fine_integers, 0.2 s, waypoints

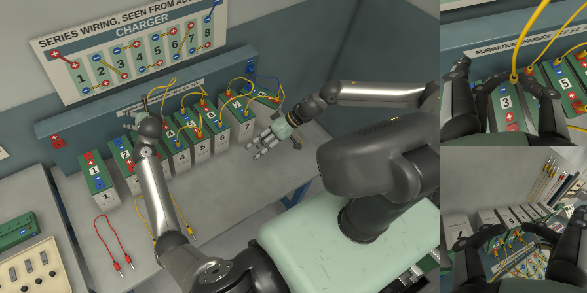R 500 -177 972, 21 63 -75, -41 75 51, 25, tips 0 -22 129, 23 101 131, 0 20 131, -23 101 131. L 786 126 1010, 75 -20 -63, -31 -95 -8, 9, tips 0 15 144, 23 -78 145, 0 -12 146, -23 -89 140. Base. Camera 10 307 1918, 48 -31 -82, -51 -86 2
49962,-17680,97189,-4683,26132,8810,2501,0,-2234,12870,2303,10056,13104,0,2037,13060,-2303,10074,13090,78605,12640,101013,27342,-4913,13204,862,0,1480,14393,2303,-7796,14548,0,-1152,14625,-2303,-8866,14029,0,0,0

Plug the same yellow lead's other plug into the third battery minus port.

47880,-20415,97576,-3077,28319,7628,2532,0,-2245,12864,2303,10305,12863,0,2063,13072,-2303,10307,12862,81210,13031,100405,27481,-4803,13462,0,0,-577,13424,2303,-7786,14555,0,2046,12733,-2303,-8906,14033,2,0,4
